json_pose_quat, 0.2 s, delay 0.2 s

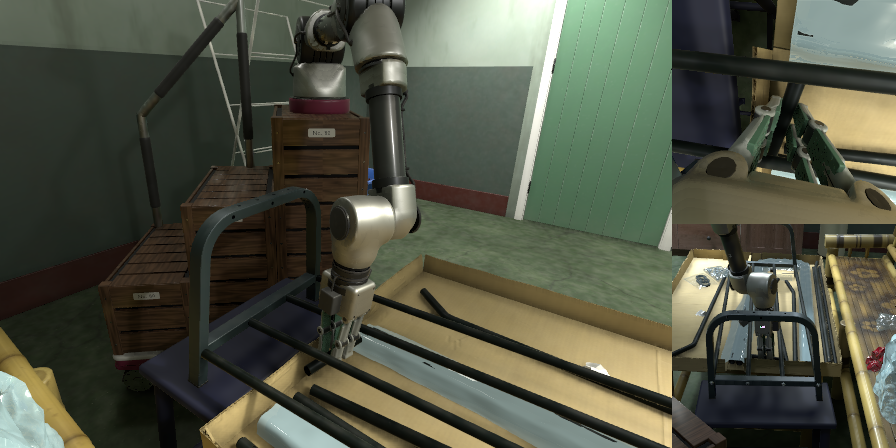R 233 -702 52, -14 2 -99, 60 -80 -10, 18. Camera 151 -1261 506, 13 93 -36, 99 -13 2
{"arm": {"position": [0.233, -0.702, 0.052], "rotation": [0.031, -0.946, -0.318, 0.061], "gripper": 0.018}}

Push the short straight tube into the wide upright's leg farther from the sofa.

{"arm": {"position": [0.249, -0.712, 0.056], "rotation": [-0.004, -0.985, -0.166, 0.047], "gripper": 0.000}}
